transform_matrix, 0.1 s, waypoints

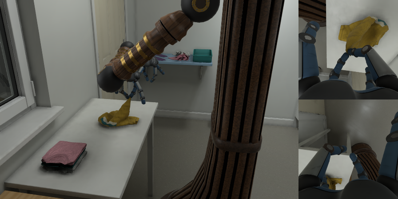R 412 -610 930, -1 0 -100, -81 58 1, 20, tips 0 -20 179, 146 0 158, 0 20 179, -146 0 158. L 459 -205 952, 0 -1 -100, 55 84 -1, 0, tips 0 11 174, 116 0 177, 1 -8 172, -116 0 177. Base. Camera 85 1178 1521, 17 -91 -38, -98 -18 -1
right matrix: -0.583 -0.812 -0.006 0.412 -0.812 0.583 0.003 -0.610 0.001 0.006 -1.000 0.930; gripper: 0.020; thumb: 0.000 -0.020 0.179; index: 0.146 0.000 0.158; middle: 0.000 0.020 0.179; ring: -0.146 0.000 0.158
left matrix: -0.837 0.548 0.002 0.459 0.548 0.837 -0.009 -0.205 -0.006 -0.006 -1.000 0.952; gripper: 0.000; thumb: 0.000 0.011 0.174; index: 0.116 0.000 0.177; middle: 0.001 -0.008 0.172; ring: -0.116 0.000 0.177
base: 0.000 0.000 0.000

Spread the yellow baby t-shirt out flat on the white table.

right matrix: -0.578 -0.816 -0.005 0.412 -0.816 0.578 0.002 -0.610 0.001 0.005 -1.000 0.930; index: 0.145 0.000 0.159
left matrix: -0.978 0.209 0.004 0.453 0.209 0.978 -0.005 -0.163 -0.005 -0.004 -1.000 0.969; gripper: 0.001; thumb: 0.000 -0.005 0.163; middle: 0.000 0.014 0.156
base: 0.000 -0.001 0.000
